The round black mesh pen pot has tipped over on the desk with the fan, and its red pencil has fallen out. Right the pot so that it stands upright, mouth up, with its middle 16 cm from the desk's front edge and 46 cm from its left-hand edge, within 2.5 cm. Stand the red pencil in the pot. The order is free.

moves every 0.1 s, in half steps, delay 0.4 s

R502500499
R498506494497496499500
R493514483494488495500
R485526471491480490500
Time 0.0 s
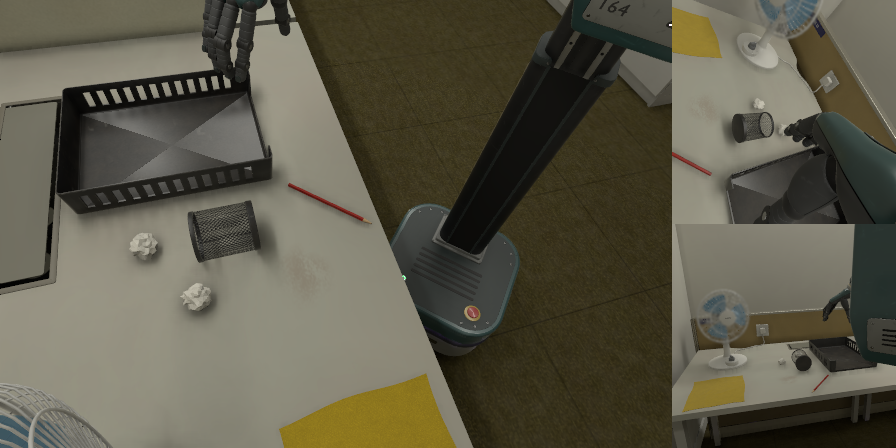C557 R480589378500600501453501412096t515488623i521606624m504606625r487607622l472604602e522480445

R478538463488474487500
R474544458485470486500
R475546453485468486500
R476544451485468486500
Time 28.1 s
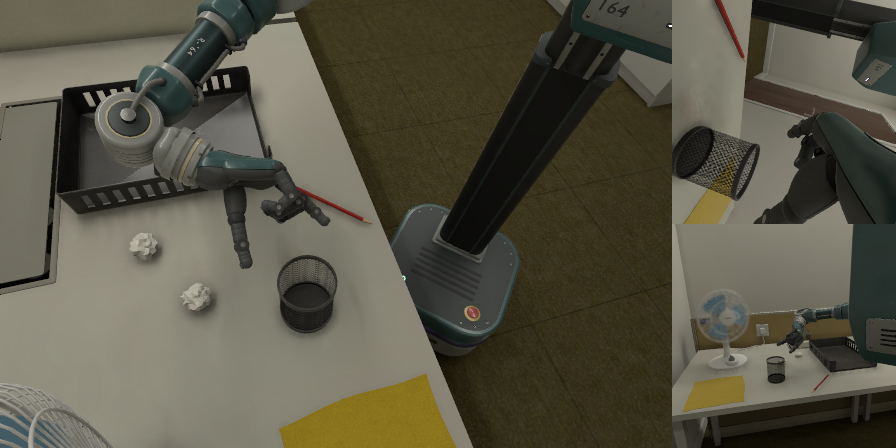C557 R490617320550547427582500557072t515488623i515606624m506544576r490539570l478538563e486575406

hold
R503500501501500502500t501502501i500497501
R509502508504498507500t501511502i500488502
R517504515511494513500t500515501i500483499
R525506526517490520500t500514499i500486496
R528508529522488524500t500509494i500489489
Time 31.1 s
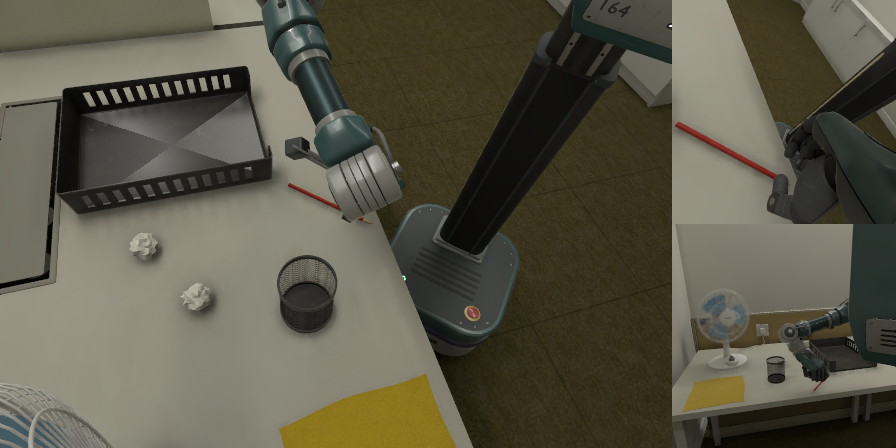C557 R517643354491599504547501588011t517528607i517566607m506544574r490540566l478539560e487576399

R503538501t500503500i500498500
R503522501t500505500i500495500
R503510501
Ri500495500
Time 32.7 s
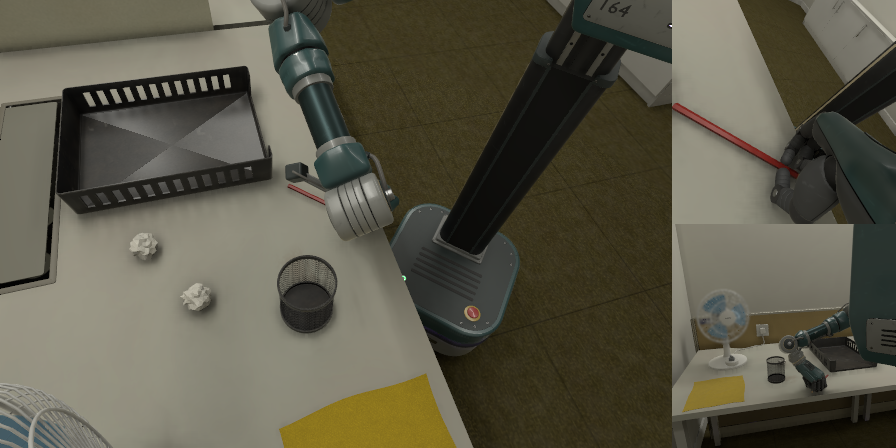C557 R517654354491599505546499589000t517536606i519555608m506543574r490540566l478539560e489580397

R503426501494504495500t500503499m500500497l500500498
R501428502494504494500i500497498m500500497r500501497l500500498
R501454502496502495500i501497498m500500497l500501498
hold
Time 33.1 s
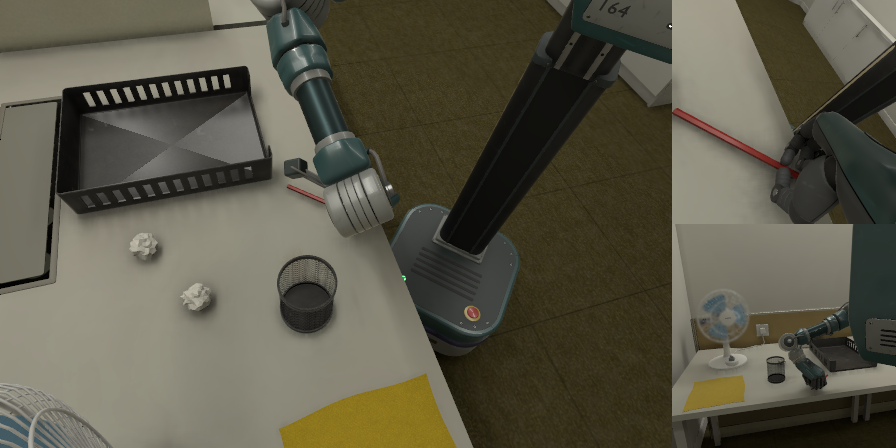C557 R517647354492600505546500589000t518536606i519554608m506544570r490540562l479539556e487577398

Rr499501499l500501499
Rt500502500i500498499
Rm500500501r500500501
Rl501500501
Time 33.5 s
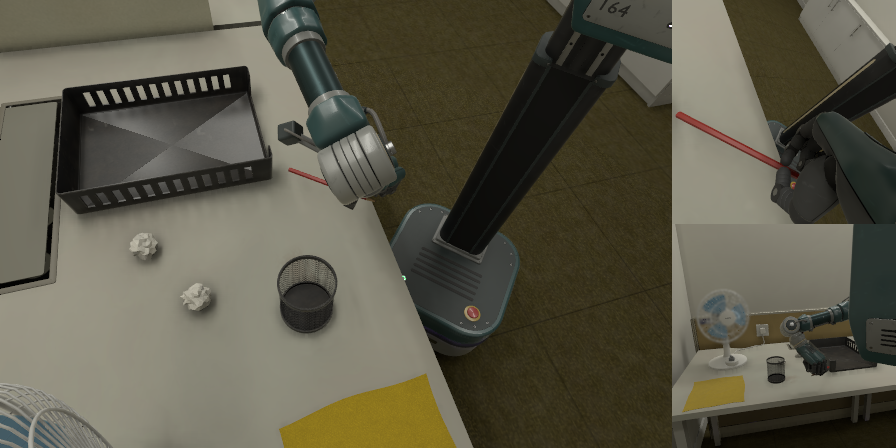C557 R517637354495600502548501588000t518537606i519554608m506544566r490541559l479540554e485573402

R500490500497502497500m500500502
R494472500491506490500
R487454498484512482500
R482440497478514478500
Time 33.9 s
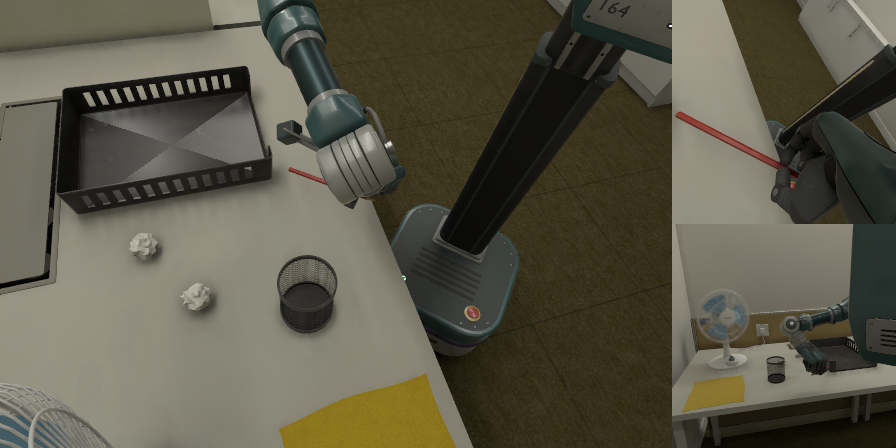C557 R517637354495600502548501588000t518537606i519554608m506544566r490541559l478541553e485573402

R482434495477516474500
R483432493477516474500
R483434485475516474500
R485438473475516474500
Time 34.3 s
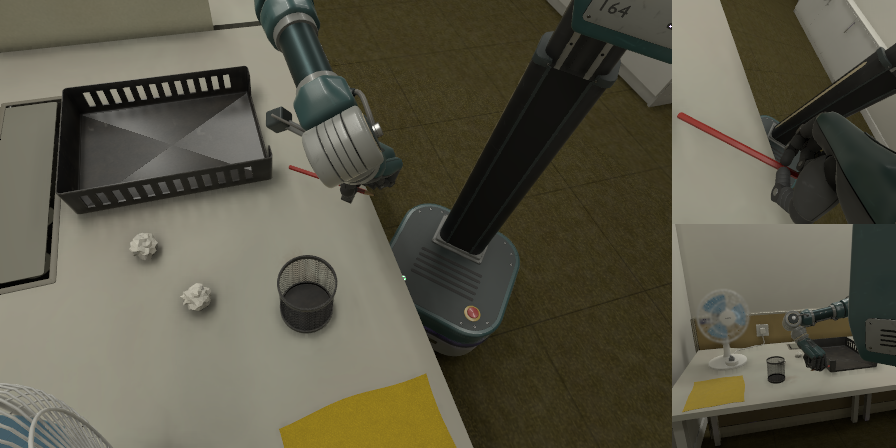C557 R515628353506599491555504584000t518537606i519554608m506544568r490541560l479541554e483567410

R486442456475516472500
R489446438475516472500
R494452420477514474500
R498460406478514476500
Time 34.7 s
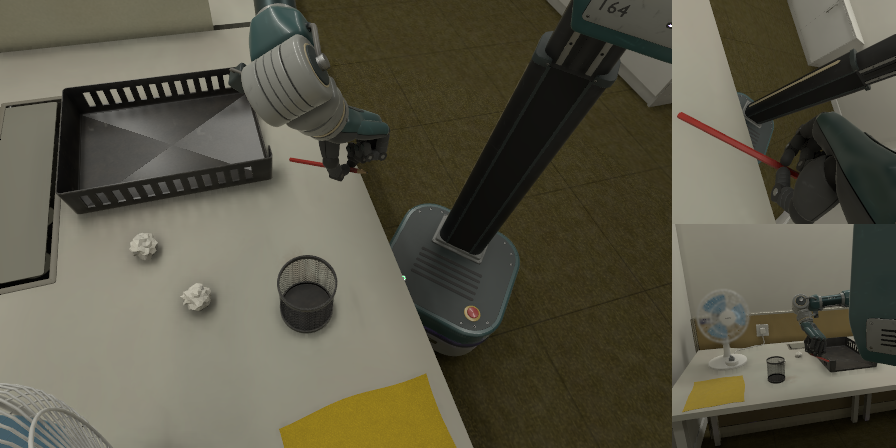C557 R511614349523593472565507575000t518537606i519554608m506544568r490541560l479541554e482560419

R499466398478514478500
R500470395479514479500i501496498
R500470395479514479500t500503499m500500499
R502470394481514479500r500501499l500500499e507518431
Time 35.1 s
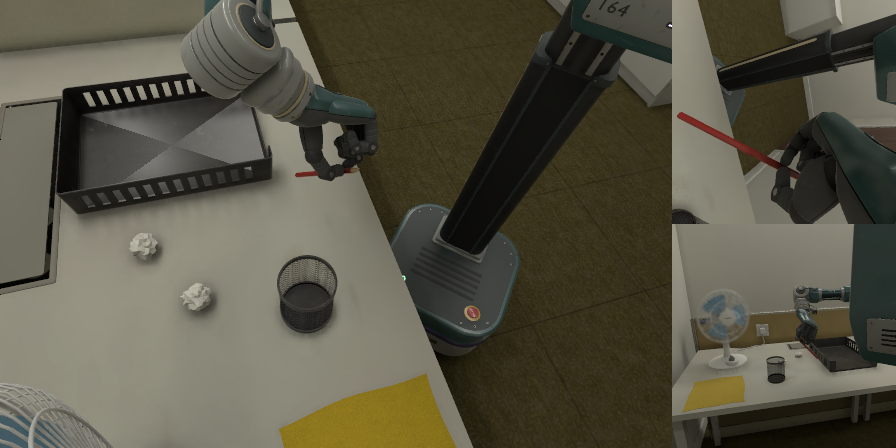C557 R510604334535583456573505568000t518537606i519554608m506544568r490541560l479541554e482562413

R503472403481512481500m500501498
R504476419483510485500
R502484447488508489500r499500499
R501492477
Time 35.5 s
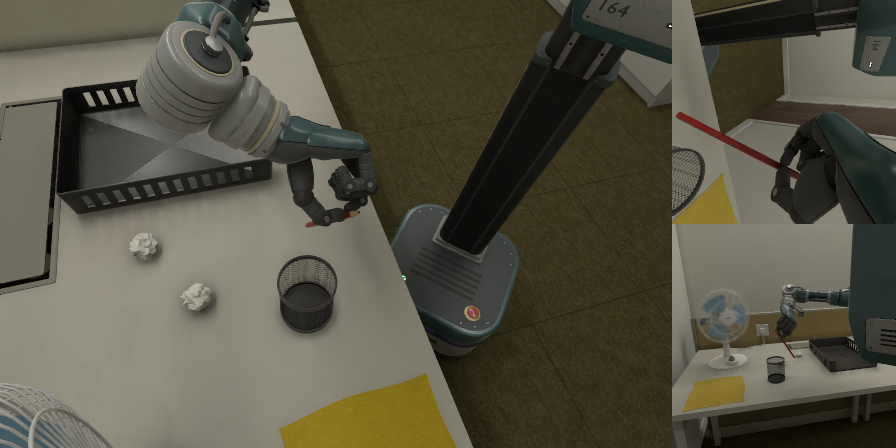C557 R509597308543567439581501558000t518537606i519554608m506544567r490541560l479541554e483567399

Rt500502499i500497498m500500501
Rr500500501l500500501
Rm500499502
R503512501503500503500
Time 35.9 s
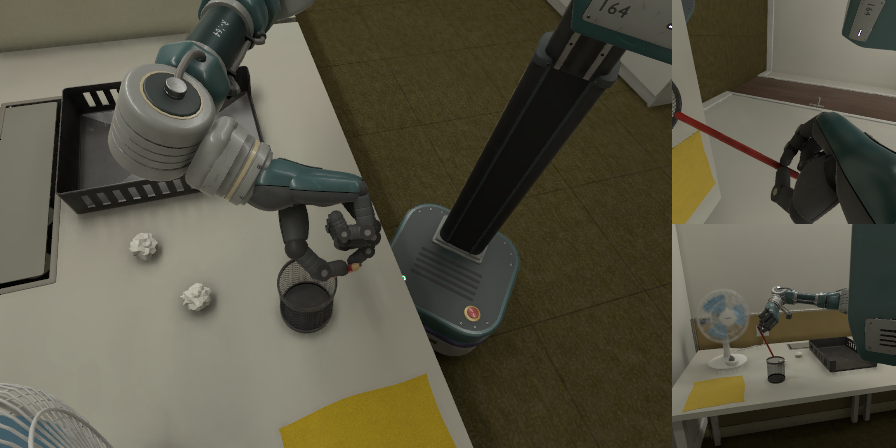C557 R509593295545558431584499554000t518537606i519554608m506545566r490542559l479541553e485569390

R498532501506500506500
R494550502509500508500
R493558504509500508500
R493562511
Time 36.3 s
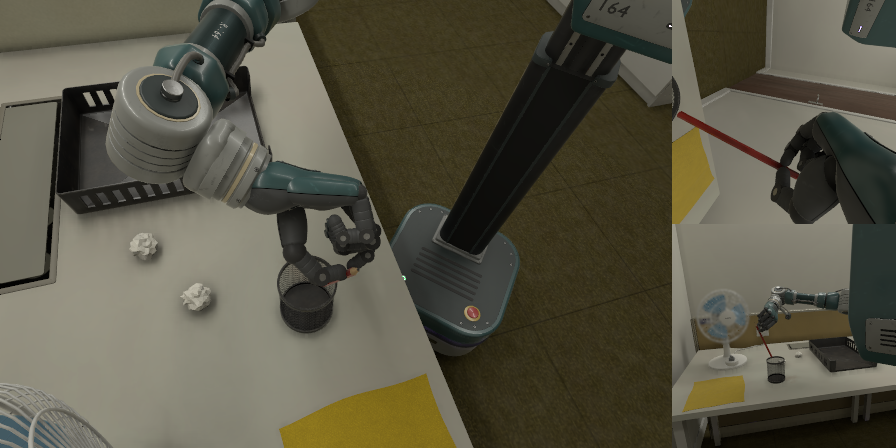C557 R509594295544558432584499554000t518537606i519554608m507544567r490542560l478541554e485569390

R491562518503500503500
R490560520
R492560521
R495552516
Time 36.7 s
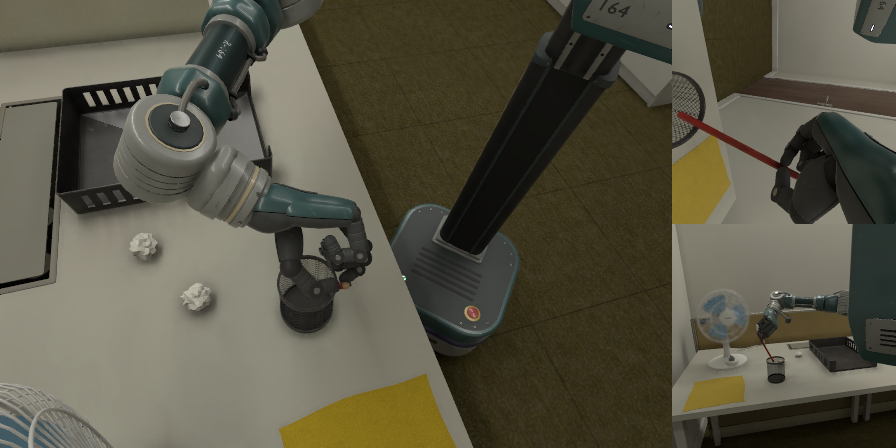C557 R507604296541564435584500554000t518537606i519554608m507543568r490542560l478541554e486572389

R499540511
R501526504t500501500i500498499
R503512501t499500500i500499500
R503504501t500499500i500501500
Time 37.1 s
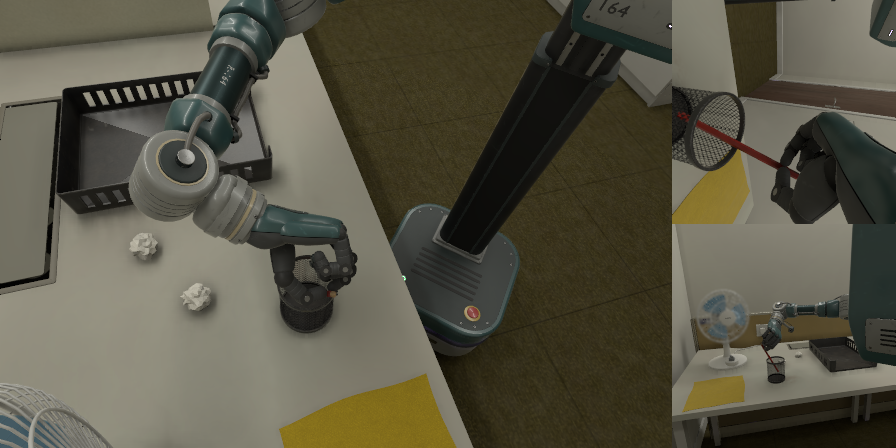C557 R505618300541564435584500554000t518537606i519554608m507543568r490542560l478541554e487576391

R503500501t500498500i500502500
Rt501497500i500503500
Rt500494501i499507500m500500502r500499502l500500501
Rt500490501i499512500m500499503r500498503l501499503
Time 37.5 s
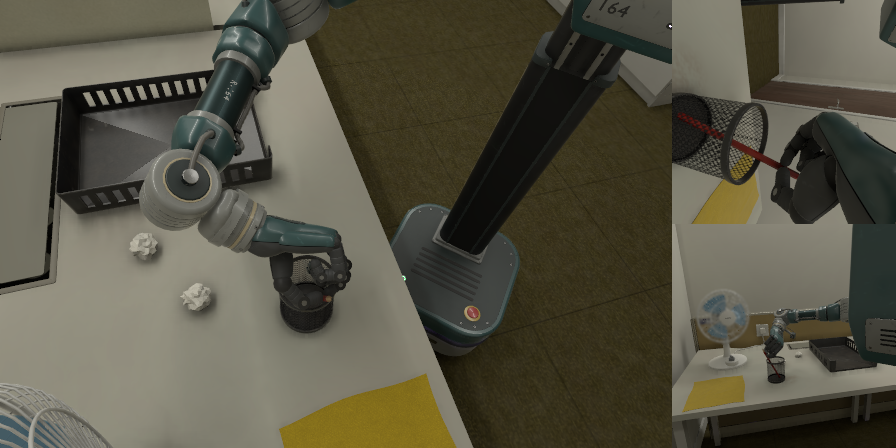C557 R504622301541564435584501554000t517536607i519554608m507543568r490542560l478541554e488577391

Rm500499503r500499505l501499504
Rt500496500i499506500m500500504l501499503
Rt499500499r500500502
R502498499t500501499m500501503r500500502l500500501
